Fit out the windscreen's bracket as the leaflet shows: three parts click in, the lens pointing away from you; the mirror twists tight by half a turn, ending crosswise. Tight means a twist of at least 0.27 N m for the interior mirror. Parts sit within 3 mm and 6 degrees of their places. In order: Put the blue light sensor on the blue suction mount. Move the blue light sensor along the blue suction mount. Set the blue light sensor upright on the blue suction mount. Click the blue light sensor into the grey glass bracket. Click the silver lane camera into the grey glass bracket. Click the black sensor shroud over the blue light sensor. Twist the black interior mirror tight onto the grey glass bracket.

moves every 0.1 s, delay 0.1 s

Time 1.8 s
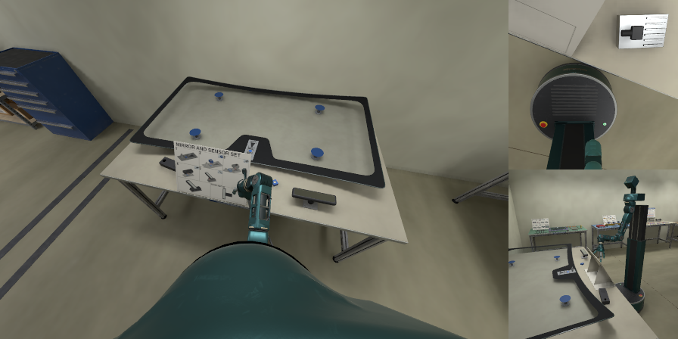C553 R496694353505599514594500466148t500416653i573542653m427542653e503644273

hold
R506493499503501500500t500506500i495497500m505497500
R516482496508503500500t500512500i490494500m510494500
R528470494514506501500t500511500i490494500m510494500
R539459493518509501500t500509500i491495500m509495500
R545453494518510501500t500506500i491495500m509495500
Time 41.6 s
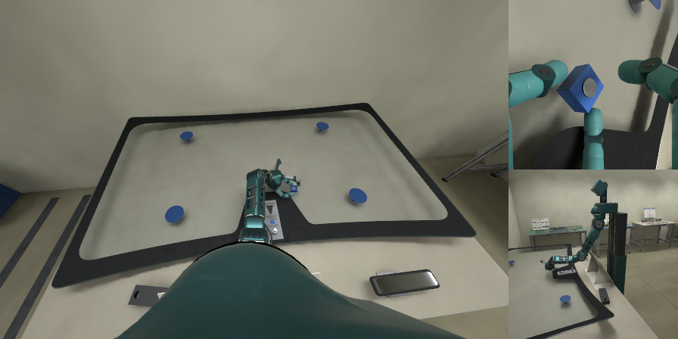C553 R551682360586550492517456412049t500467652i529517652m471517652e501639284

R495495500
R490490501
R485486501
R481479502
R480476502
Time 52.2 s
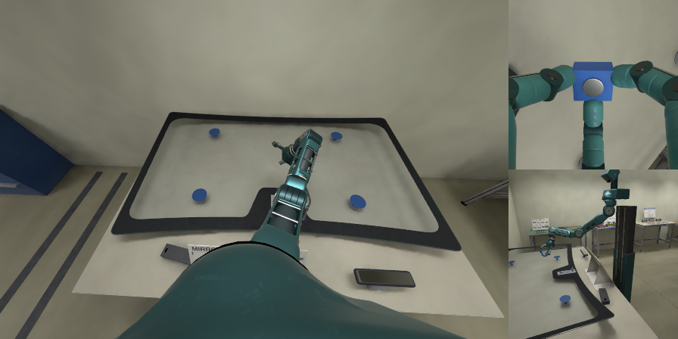C553 R550663392518583553587461530028t500474651i522513651m486508649e528614306

Ri478480485m508494496
Ri478479485m508494496
Ri478479485m508494496
Ri478479485m508494496 B500500500
R499503493499494496500t501521490i478479485m508494496
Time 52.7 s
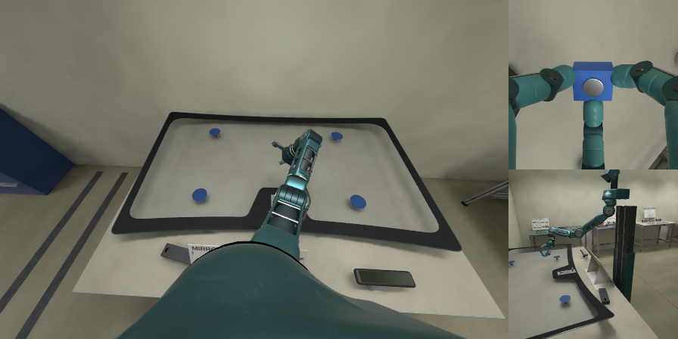C553 R550664391518583553587461530028t500474651i522513651m486508649e528614305

R497510488497486491500t501521490i478479485m508494496
R495520483495476484500t501521490i478479485m508494496
R494527479493468479500t501521490i478479485m507494496
R493531475492464476500t501523489i476478482m510492494
R492531474492463476500t501526487i472476479m514490492
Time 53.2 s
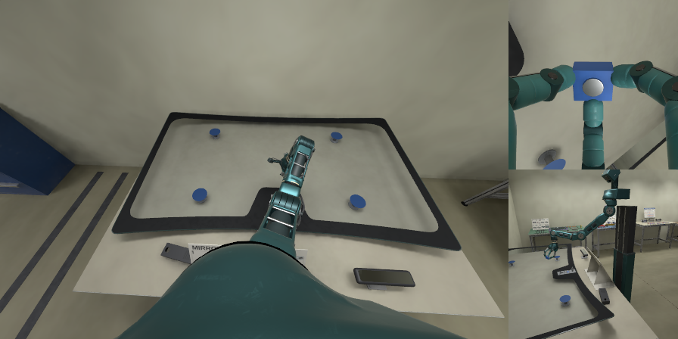C553 R548672384518582554557447562028t500474651i522513651m486508649e524619303

R492528472490463476500t501528484i469475475m517488489
R491525472489462477500t501529484i469474475m517488489
R490522471486462479500t501529484i469474475m516489489
R490521469484463481500t501528485i469474475m516489490
R490520469480463485500t501527485i469474475m516489490
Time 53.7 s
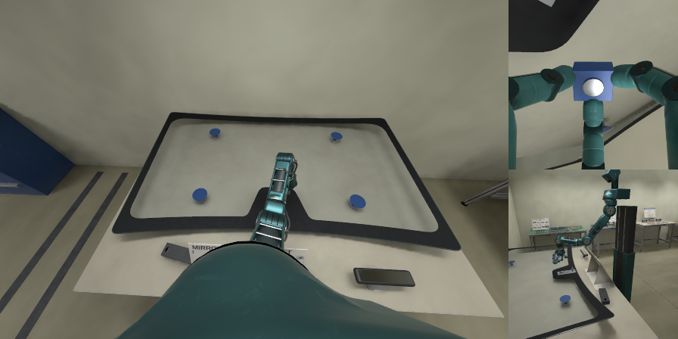C553 R543686369516586549481454587027t500475651i522513651m487508648e514631294

R490521469476464489500t501528485i469474475m516489490
R491519469474467495500t501528485i469474475m516489490
R490518468474470499500t501528485i469474475m516489490
R489515470476475502500t501528485i469474475m516489490
R488515471478480504500t501528485i469474475m515489490
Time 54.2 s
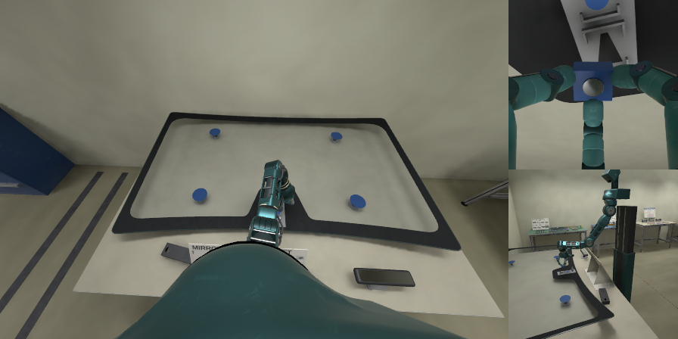C553 R538697352505599515428493569027t500475651i522513651m487508648e509634290

R491516477482485505500t501528485i470474475m515490491
R494518484488490504500t501522489i476477482m507494496
R496513491494495502500t501520490i478478484m505495497
R498506497t501521490i478478484m505495497
Rt501521490i478478484m505495497
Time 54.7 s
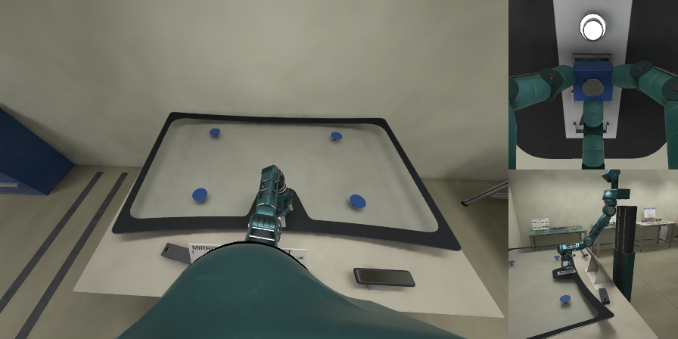C553 R534704342499600492415503553028t500474651i522513651m486508649e508633292

Rt501522490i478478484m506495497
Rt501522490i478478484m506495497
R500502501502501500500t501522490i478478484m506495497
R501505502506501501500t501522490i478478484m506495497
R501507501506501501500t501522489i478478484m506495497
R501507500t501522489i478477484m505495497
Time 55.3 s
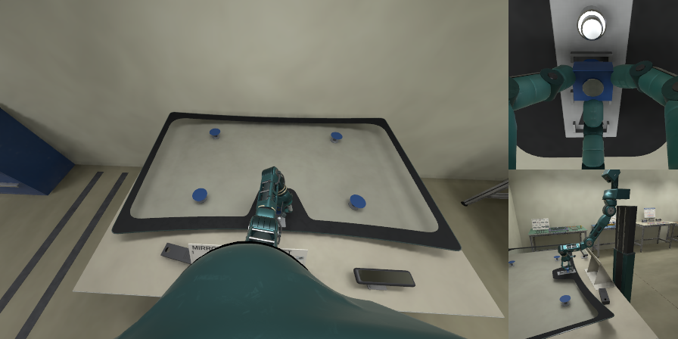C553 R534706342498600497416500554028t500474651i522513651m486508649e508634291

R500507500501500500500t501522489i478477484m505495497
R500507501t501522489i478477484m505495497
R500507501t501522489i478477484m505495497
R500506501t501522489i478477483m505495497
R500505500t501522489i478477483m505495497
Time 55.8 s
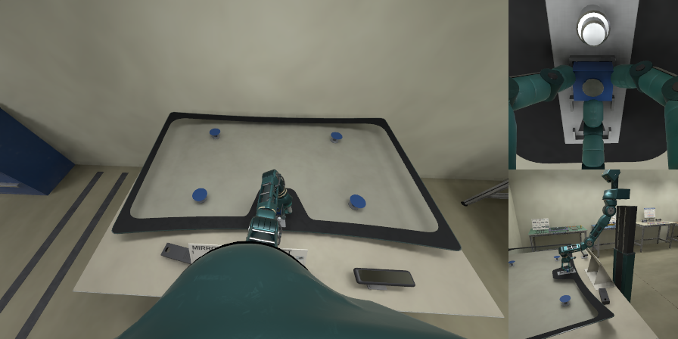C553 R534710343498600498416499554028t500474651i522513651m486508649e509634290

Rt501522489i478477483m505495497
Rt501524488i476476481m508493495
Rt501527486i472474478m512491493
Rt501530483i469473474m515489490
R500503499t501529484i469473474m515489491
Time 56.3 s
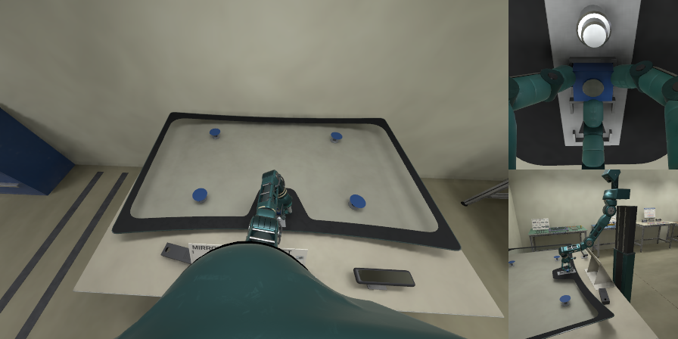C553 R534710343498600499416499554027t500475651i522513651m486508648e509634291

R500506499t501527486i470473475m514489491
R500509499t501526486i471473476m514490491
R499512499t501526486i471473476m514490491
R499513499t501526486i471473477m513490492
R499513499t500526488i467481479m523487483
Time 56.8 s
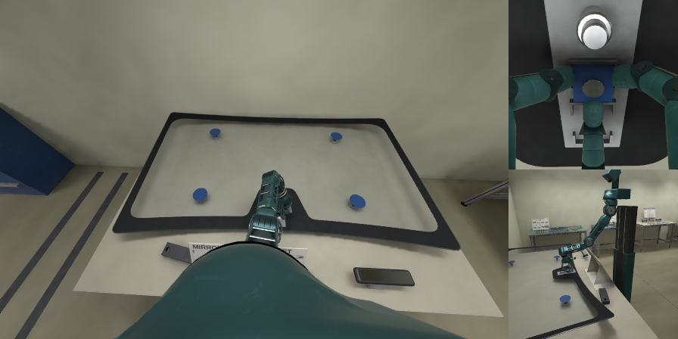C553 R534711344498600499416499554027t500475650i522513650m487508648e509633293

R500509500
R500503499
R499500499
R499497499
R499497499
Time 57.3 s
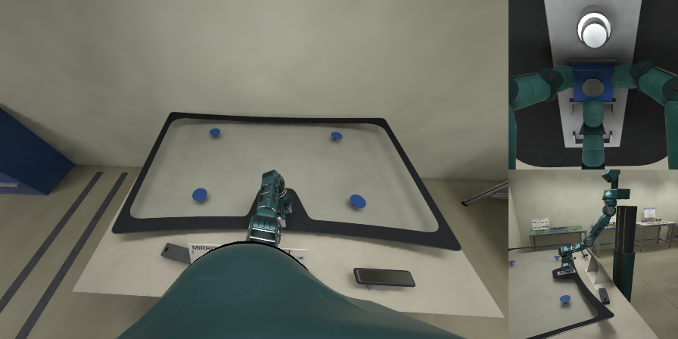C553 R534710342498600498416499554027t500475651i522513651m487507648e509634291

R500497499t500523489i470483481m520489486
Rt500526487i468481478m522487483
Rm523487483
Rt500524489i470483481m521488485
R499498499t500511496i485491493m510494494
R499499499t500499500i500500501m499500500
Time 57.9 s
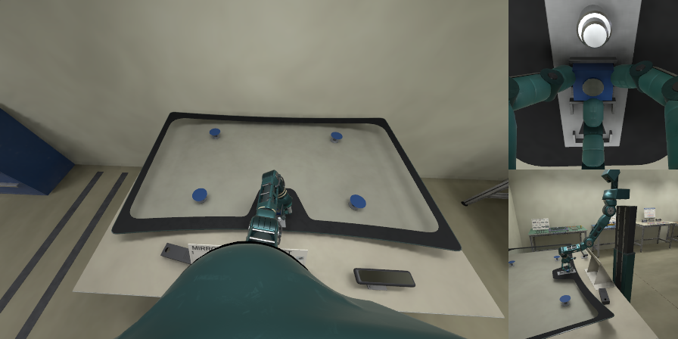C553 R534710342498600498416499554027t500474651i522513651m487508648e509634290

Rt500499500i501500500
Rt500499500i501501500m499501500
R500498499t500499499i501501499m499501499
R500494499t500497500i503502500m497502500
R504485502501503500500t500489500i509505500m484509502
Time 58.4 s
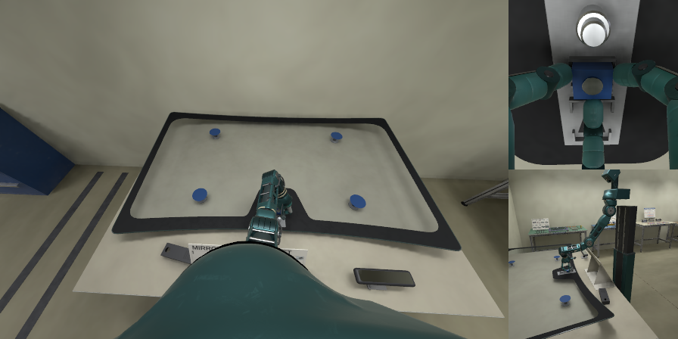C553 R534710343498600498416499554033t500471651i524514652m484509648e509634290

R511475507503506499500t500482501i514508501m479512504
R526470513507514498500t500480501i516509500m477513503
R541469517511523498500t500481501i517510500m479512502
R554473516514530498500t500484500i516509500m482510500
R561479511515534499500t500491500m488507500
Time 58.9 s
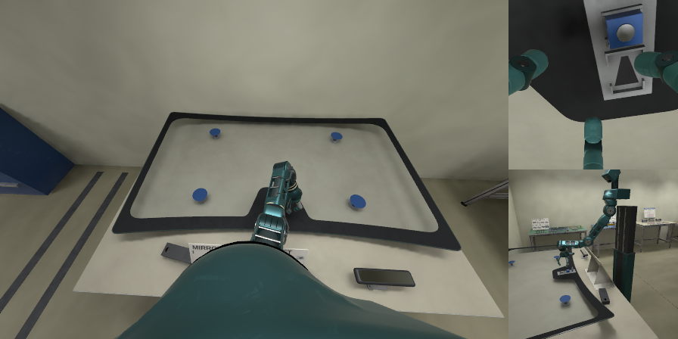C553 R547696349501599511432493573086t500446653i544525652m457525653e514633292

R563486499514535500500
R563491489514535500500
R561496478513535501500
R559499471513535502500
R555502465513537503500
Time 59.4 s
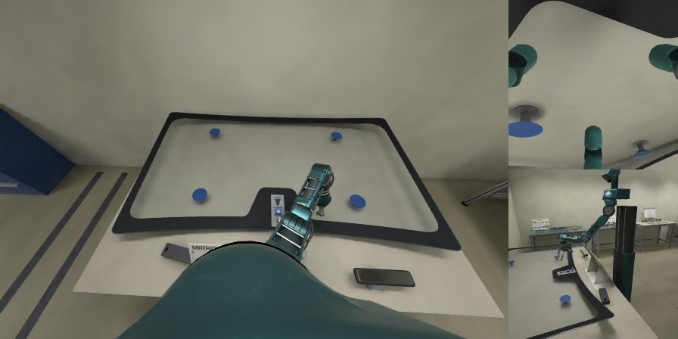C553 R580690344515594531489471595103t500440652i552530652m449530652e530628290

R551506460513538504500
R543509456514541506500
R533510454514543507500
R518510455514544508500
R505510456515545510500
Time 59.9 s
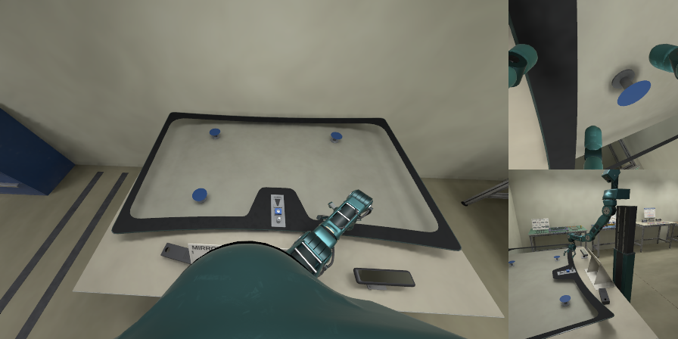C553 R603694323532588536556452567103t500440652i552530652m448530652e541631276

R492511456515545511500
R482510456514545512500
R474509454512545513500
R469508451512544514500
R466507448510543514500
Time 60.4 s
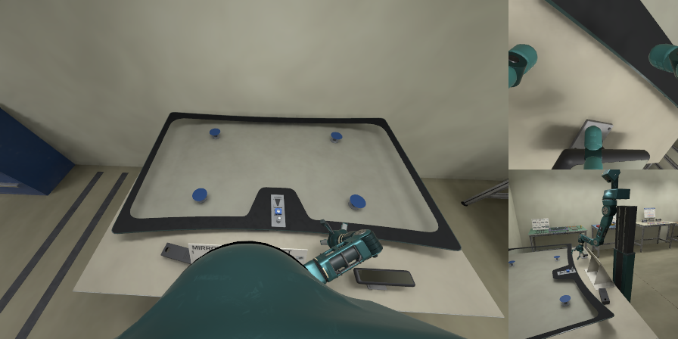C553 R596699299540587527591461490103t500440652i552530652m448530652e530642257

R464505446509541514500
R464502446507540514500
R464501446505538514500
R465502449504535513500
R467503452502532512500
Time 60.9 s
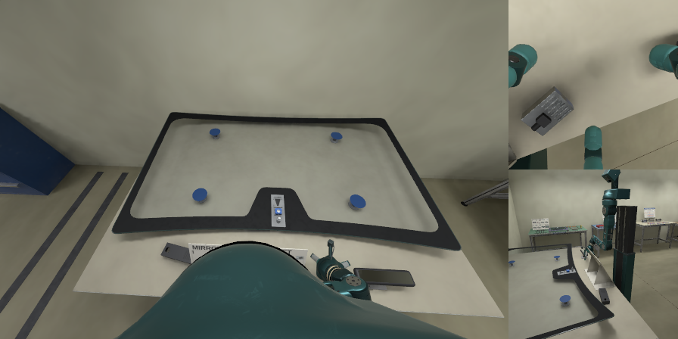C553 R576701270532594513565488425103t500440652i552530652m448530652e506649244

R475508462501525509500
R483513474500517506500
R491512486499510504500
R496506495
hold
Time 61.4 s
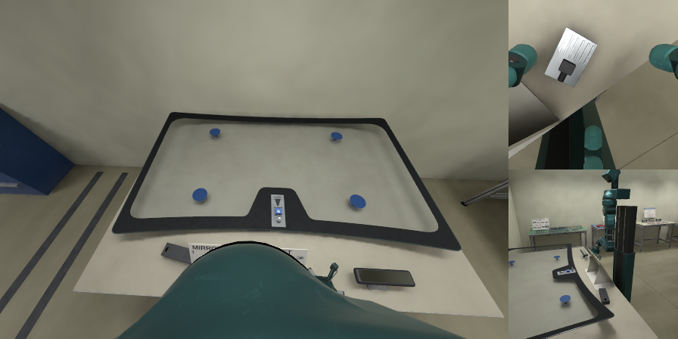C553 R566705255523597506537497407103t500440652i552530652m448530652e494649244

hold
R502505502498500507500t500503500i499499500m501499500
R503510505496500514500t500507500i496498500m504497500
R503514506496500516500t500506500
R502516505497500514500t500503500i496497500m504497500
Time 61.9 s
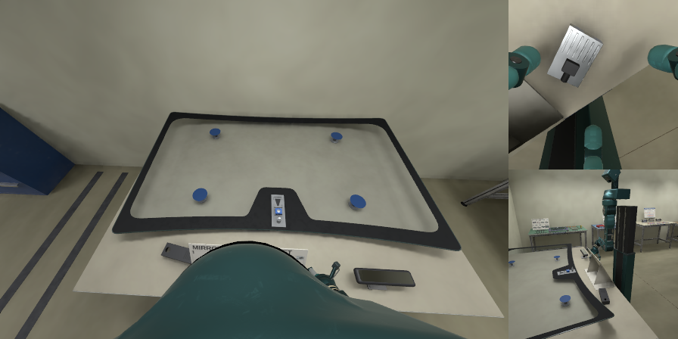C553 R566708256510599502537498407097t500444652i550529652m450529652e500649243

R501517503498500509500i496497500m504497500
R500517501t500501500i496497500m504498500
R499515500t500501500i499499500m501499500
R499513499t500509499i489494499m511494499
R500510500t500502500i498499500m501499500
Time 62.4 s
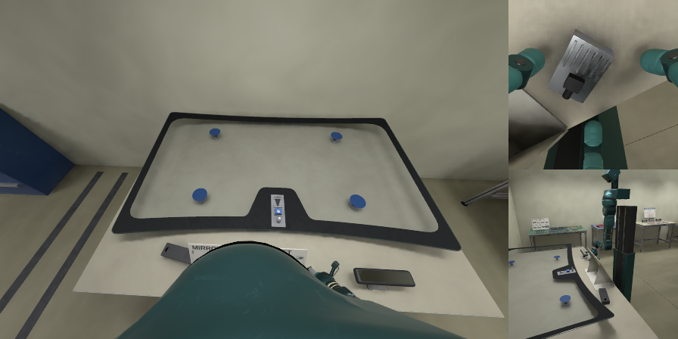C553 R566717257500600500538500407088t500447652i545526652m455526652e508649243

R500507500t500507499i492495499m508495499
Rt500498500i503502500m496502500
R500501500
Rt500497501
hold
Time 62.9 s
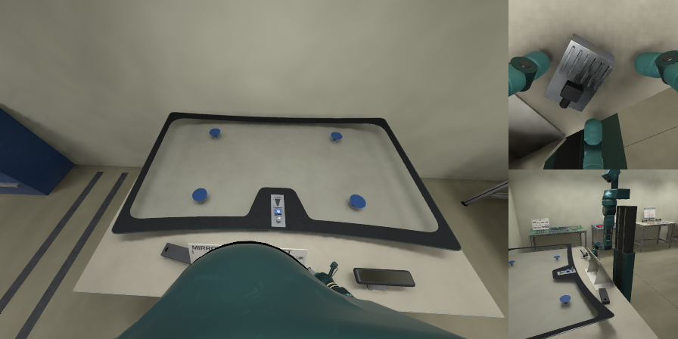C553 R566719257500600500537500407081t500450652i542524652m458524652e508649243

Rt500503500i497498500m503498500
Rt500509500i492495500m508495500
Rt500512500i490494501m510494501
Rt500512500i490494500m510494500
Rt500505500i490494500m510494500
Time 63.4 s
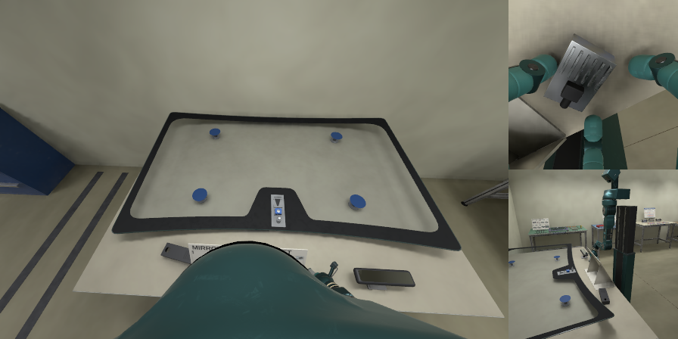C553 R566719257500600500538500407065t500459653i535520653m465520652e508649243

Rt500496500i489494500m511494500
Rt500506498i493496498m506496498
Rt500520494i482490492m518490492
Rt500533488i471483482m529483482
Rt500534486i469482480m531482480
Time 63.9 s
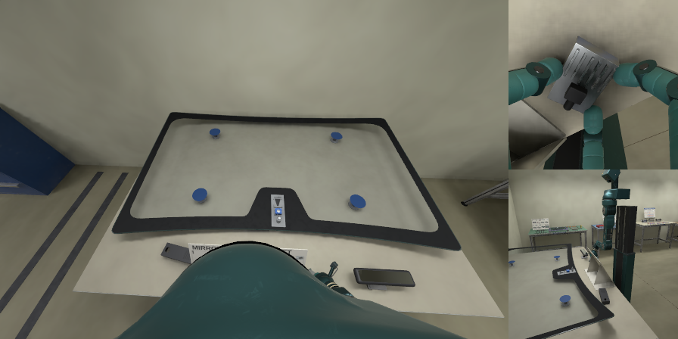C553 R566719257500600500538500407044t500462652i524514651m477513650e508649243

Rt500535486i472484483m526485485
R500497500i479487487m519489489
R500493501501499499500t500538485i484489490m515490491
R504485507502495497500i484489490m515490491
R510479516502489494500i484488489m514489490
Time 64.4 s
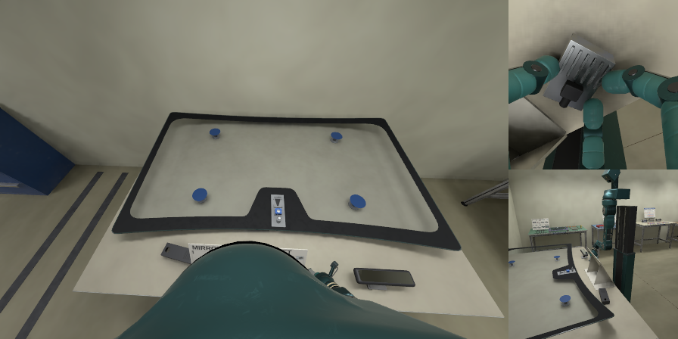C553 R566717258501600500539500408034t500459653i515509648m485509648e507649243

R520480531503479489500i485488489m514489490
R529485544504469484500t500538484i485487489m514488490
R535489550503463482500i486487489m513488490
R538490549501461481500i486486489m513487490
R540489548499460482500i487485490m512487491
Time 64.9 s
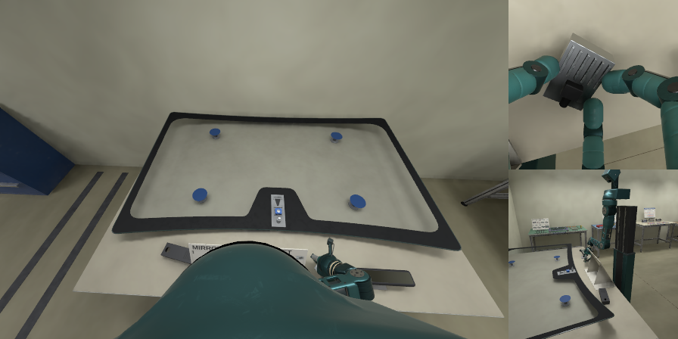C553 R580709277523597511577489437034t500459653i515509648m485509648e514648246

R540486546497460483500i487485490m512486491
R538484545494459483500i487485490m511486491
R535483543492457484500i488484490m511486491
R528483542489456485500i488484490m510485491
R521483540488457486500i489484490m510485491
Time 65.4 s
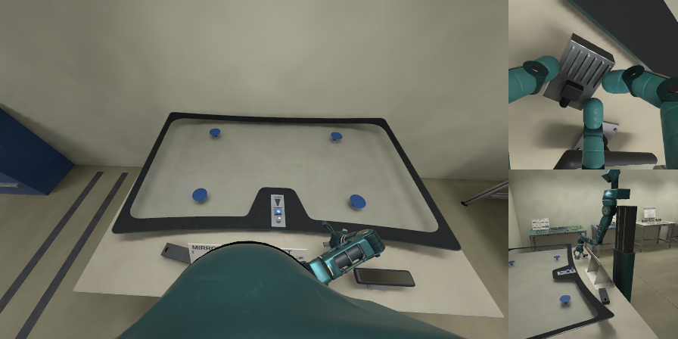C553 R601701301538589526591459508034t500459653i515509648m485509648e534641258

R511484538486457487500t500539483i489484490m509485491
R503485536485457488500i490484490m509485492
R494487536484457489500i490483491m508485492
R485489535484458490500i491483491m508485492
R475492534483458491500i491483491m507485493
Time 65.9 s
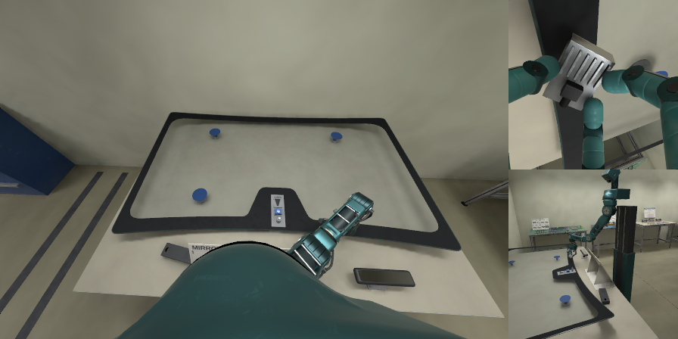C553 R603694321534589531545456577034t500459653i515509648m485509648e541632274

R468494534483458492500i492483491m507484493
R459497533483457494500i492483492m506484493
R452499532483457495500i493483492m506484494
R446501530483458496500i493482492m505484494
R444503528484458497500i494482492m505484493
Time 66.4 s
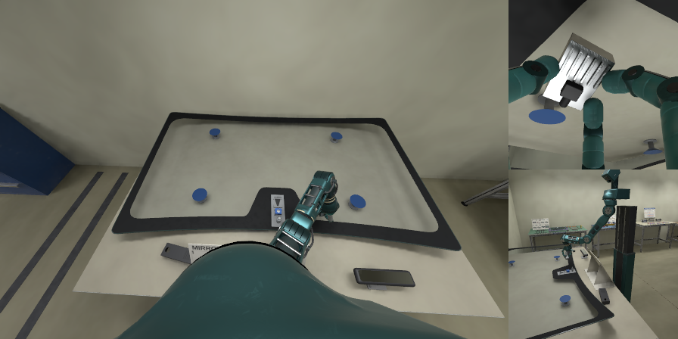C553 R583692339522594524470483594034t500459653i515509648m485509648e530632285

R442505526485459499500t500539482i494482492m504484493
R441506523486460501500i495482492m503484494
R440508521487460502500i495482493m503484494
R441510519489461503500i496482493m502483495
R444512516490464504500i496482493m502483495
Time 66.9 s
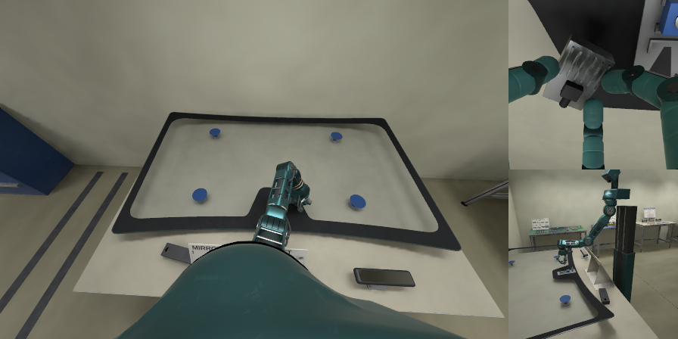C553 R552695351509599510413503549034t500459652i515509648m485509648e515633291

R449513514492468505500i496482493m502483495
R462515510494476504500i496482494m502483495
R476516506497485503500i496482494m502483495
R489511503499493502500i496482494m502483495
Ri496482493m502483495
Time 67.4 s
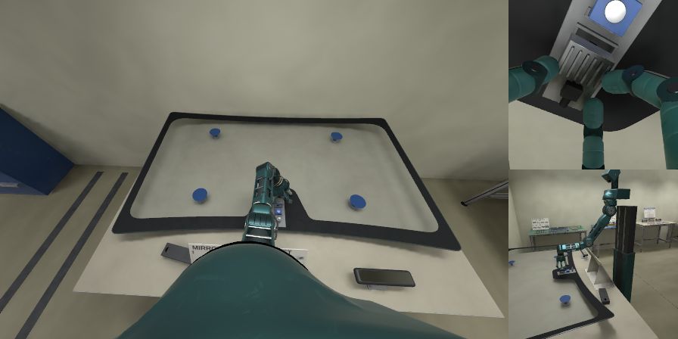C553 R531703357500600500400500507034t500459652i515509648m485509648e506633293

R500500500i496482493m502483495
Ri496482493m501483495
R500500499500500501500i496482493m501483495
R500503499501499504500i496482493m501483495
R501506499503499506500i496482493m501483495
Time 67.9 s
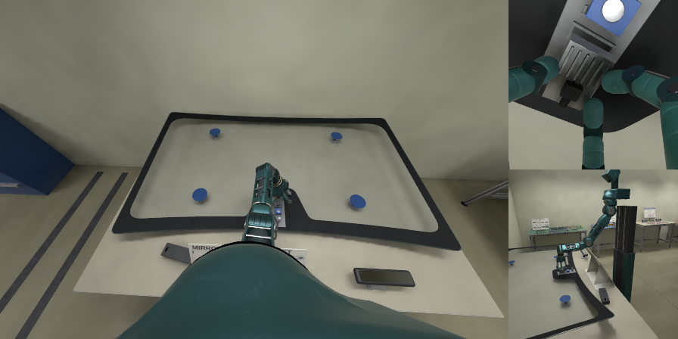C553 R531704357499600500400499506034t500459652i515509648m485509648e506633293

R501507499i496482493m501483495
R500506500i496482493m501483495
R500506500i496482493m501483495
R500506500i496482493m501483495
R500506500i496482493m501483495
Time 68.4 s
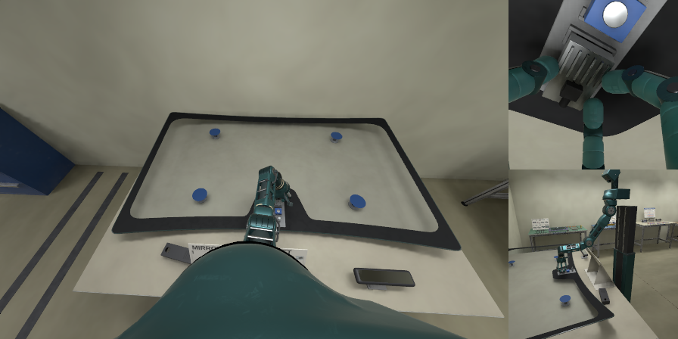C553 R531707356494600503400494505034t500459652i515509648m485509648e507633292

R500506500i496482493m501483495
R500504500i496482493m501483495
Ri496482494m501483495
Ri496482494m501483495
Ri496482494m501483495
Ri496482494m501483495
R500504500i496482494m501483495
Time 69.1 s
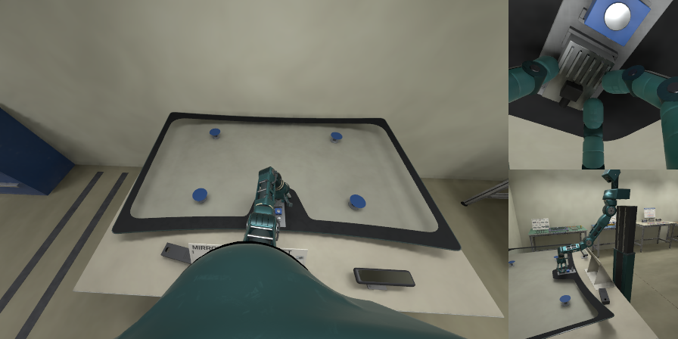C553 R531709357494600503400494505034t500459652i515509648m485509648e507633293

R500507500i496482494m501483495
R500510499i496482494m501483495
R500513499500500501500i496482494m501483495
R500514500i496482494m501483495
Rt500538486i479488486m520489486
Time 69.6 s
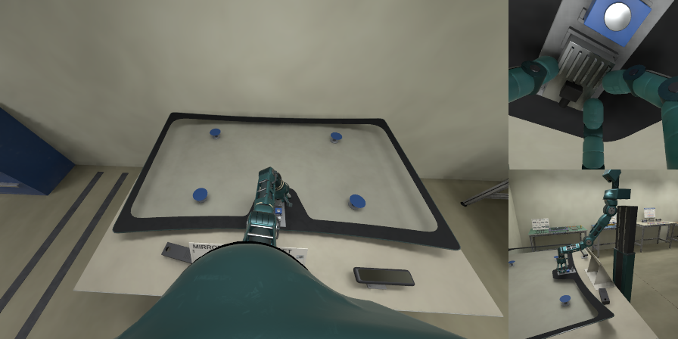C553 R531710358494600503400494505034t500459652i516509647m485509648e508632295

R500508500
R500503500
R500500500
R500497499
hold
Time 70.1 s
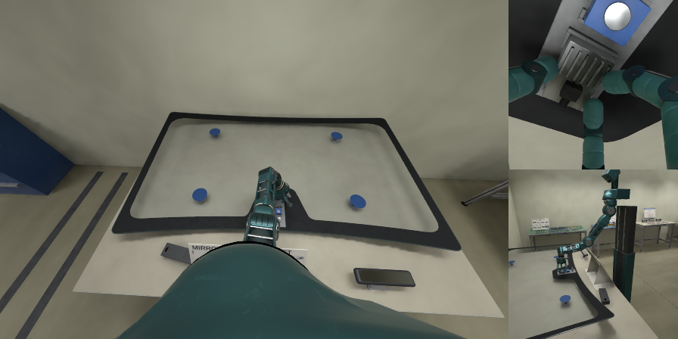C553 R531709356494600502400494505034t500459652i515509648m485509648e507633293

hold
hold
R500499500t500520495i489494493m511494493
R500500500t500501500i500500499m500500499
Rt500499500i501501500m499501500
R500499500t500499500i502501500m498501500
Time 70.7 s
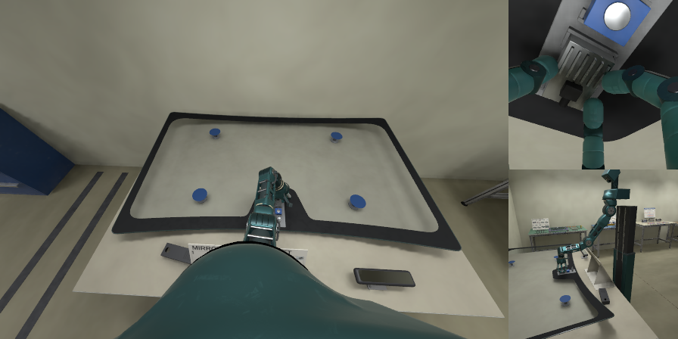C553 R531709357494600503400494505034t500458652i515509648m485509648e507633293

R500496500t500499500i502501501m498501501
R501492499t500498500i503502501m497502501
R504481499500499501500t500491500i514508503m486508503
R509470499t500486500i523513503m477513503
R518457498500498502500t500483500i527515503m473515503
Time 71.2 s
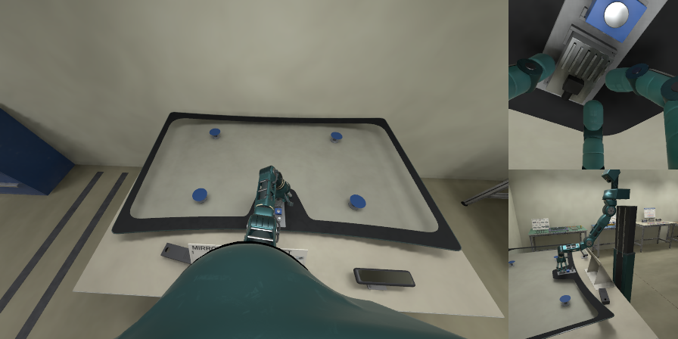C553 R531705356493600503400493504045t500454652i520512649m480511649e507634291

R526448496500496504500t500483500i525514502m475514502
R531444495501495504500t500482500i521512501m479512501
R532444494502495504500t500485500i518510500m482510500
R532444493503495504500t500489500
R532444491503494504500t500496500
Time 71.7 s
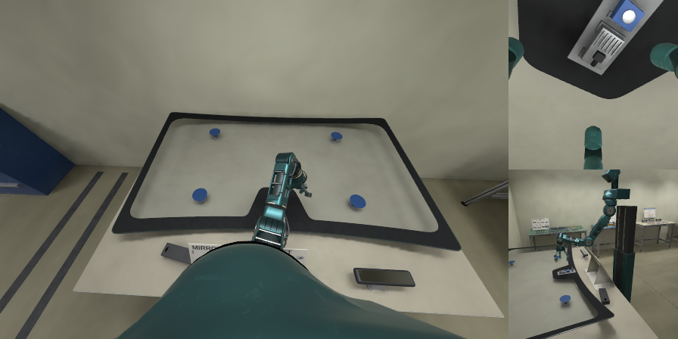C553 R544679354488599505401488498117t500426653i556532653m445532653e514634290

R532445488505493503500t500501500
R531447484507491502500t500505500
R526452475512489500500t500505500
R519461467516487497500t500504500
R503481460520485492500
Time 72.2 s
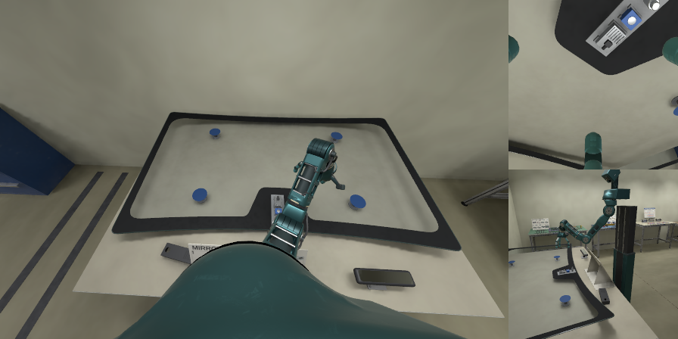C553 R560650347482597515403485481127t500426653i561535653m439535653e526631289

R486501459522485489500
R467518463520486487500
R454527471518487487500
R445530483513488488500
R441528494508489490500
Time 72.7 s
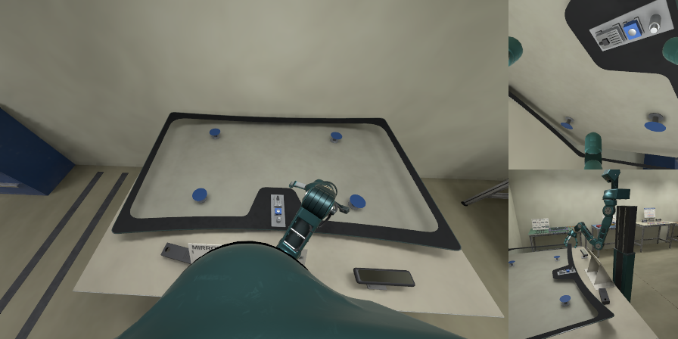C553 R551651329494589545411516456125t500428653i561535653m439535653e510647257

R440525503503491493500
R440522510500492495500
R440520514497492497500
R440517515496492498500
R439515515495493499500
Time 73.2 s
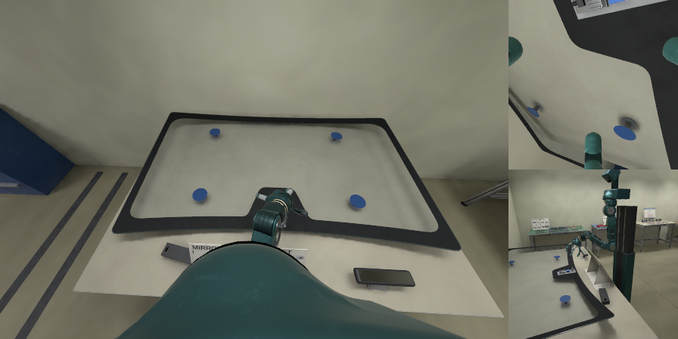C553 R520663331498587549423529443125t500428653i561535653m439535653e498649235

R438514514494493499500
R437513512493493500500
R437512509493493500500
R437512504494493500500
R437511499495493500500
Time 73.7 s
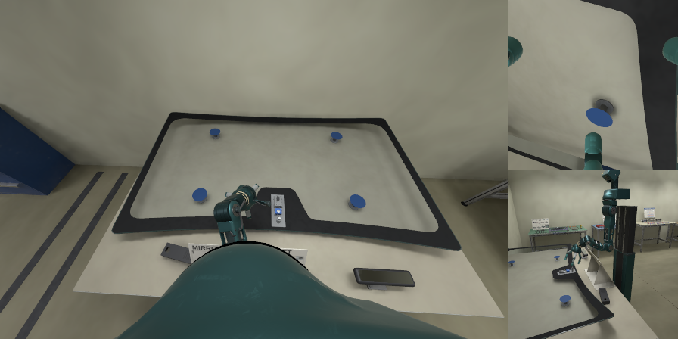C553 R487670337495592539431525432125t500428653i561535653m439535653e499649246

R437511494495493500500
R437511490495493499500
R439512485495492499500
R440513481496492499500
R442513476495492499500
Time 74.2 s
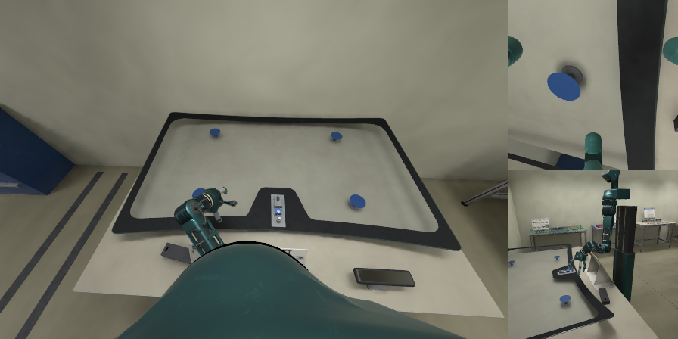C553 R454677333493595530441520422125t500428653i561535653m439535653e489648255

R444513472495492498500
R448515467494491498500
R452517462493490497500
R459519457491489496500
R465520453490488496500
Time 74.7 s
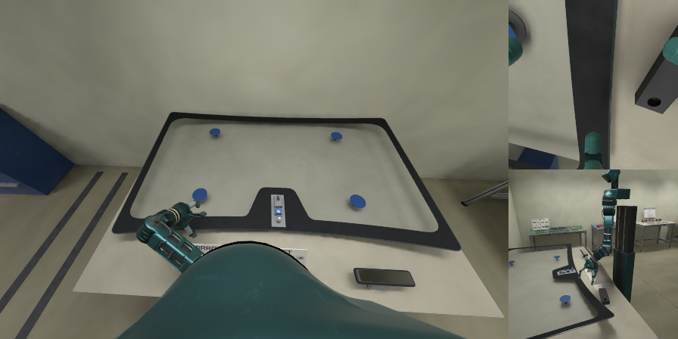C553 R426685317494598519455515412125t500428653i561535653m439535653e477645257

R475523452490488496500
R484524456490489496500
R491524467492492497500
R496521479494495498500
R499513490
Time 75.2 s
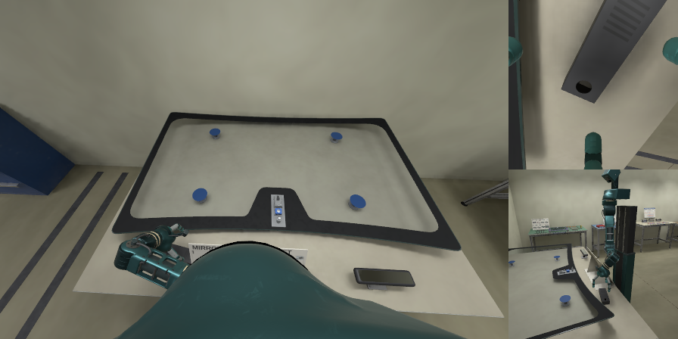C553 R413697294499600503473503404125t500428653i561535653m439535653e471644254

R500505497499499500500
hold
hold
R501506497t500502500i498499500m502499500
R502514493t500508500i496498500m504498500
